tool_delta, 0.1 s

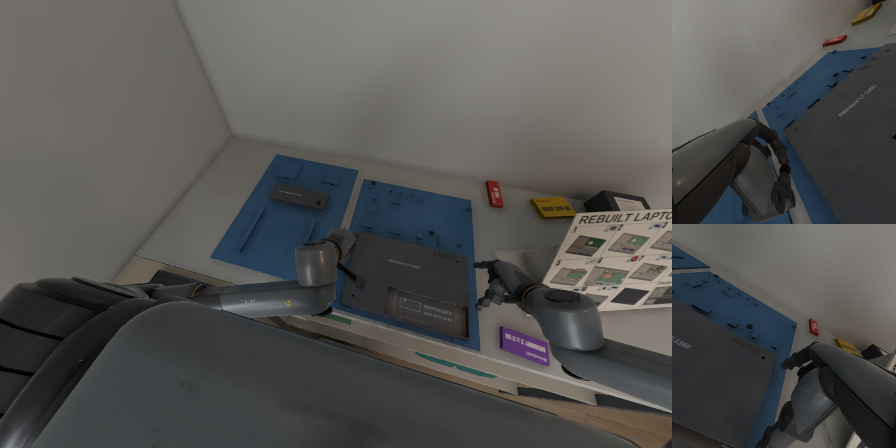R 383 580 191, -11 99 6, 37 -2 93, 69, tips 17 -13 122, 29 101 125, 6 44 75, -13 40 67. L 23 573 270, 4 100 4, -36 5 -93, 4, tips 17 -30 108, 25 -56 109, 6 -45 63, -14 -42 57. Base. Head 15 57. Camera 641, 0 84 55, 100 0 0

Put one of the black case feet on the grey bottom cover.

R500500500500500500501t500500500i500504498m500500500r500500500 L508511497499502525496t501496499i500504498m500500500r500500500 B500500500 E501500
